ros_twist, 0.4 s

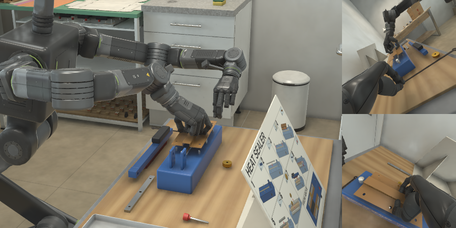R 554 -118 99, 5 22 -97, 99 -14 2, 10, tips 18 29 106, 18 64 108, 7 45 62, -10 43 56, -22 42 51. L 603 119 69, -6 -37 -93, 15 91 -38, 0, tips 13 -42 124, 24 -48 125, 6 -53 125, -10 -42 60, -22 -41 54. Base. Camera 736 -1506 753, -16 91 -39, 98 17 -1

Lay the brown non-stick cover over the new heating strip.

right_twist: {linear: {x: -0.001, y: -0.002, z: -0.030}, angular: {x: 0.00, y: 0.00, z: -0.02}}
right_gripper: {position: 0.000}
right_thumb: {thumb_x: 0.000, thumb_y: 0.000, thumb_z: 0.000}
right_index: {index_x: 0.000, index_y: 0.000, index_z: 0.000}
right_middle: {middle_x: 0.000, middle_y: 0.000, middle_z: 0.000}
right_ring: {ring_x: 0.000, ring_y: 0.000, ring_z: 0.000}
right_little: {little_x: 0.000, little_y: 0.000, little_z: 0.000}
left_twist: {linear: {x: 0.000, y: 0.000, z: 0.000}, angular: {x: 0.00, y: 0.00, z: 0.00}}
left_gripper: {position: 0.000}
left_thumb: {thumb_x: 0.000, thumb_y: 0.000, thumb_z: 0.000}
left_index: {index_x: 0.000, index_y: 0.000, index_z: 0.000}
left_middle: {middle_x: 0.000, middle_y: 0.000, middle_z: 0.000}
left_ring: {ring_x: 0.000, ring_y: 0.000, ring_z: 0.000}
left_little: {little_x: 0.000, little_y: 0.000, little_z: 0.000}
cmd_vel: {linear: {x: 0.000, y: 0.000}, angular: {z: 0.000}}
